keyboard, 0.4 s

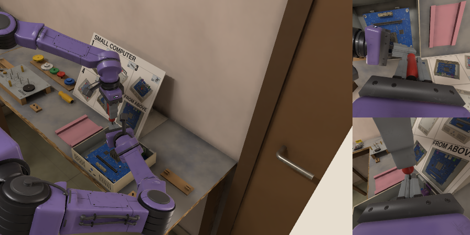R -171 885 942, -40 32 86, 91 0 42, 4. L -171 817 942, 0 100 0, -53 0 85, 24. Base. Camera 974, 5 66 75, 100 -8 0

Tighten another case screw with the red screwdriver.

R> z2 L> q3 z14
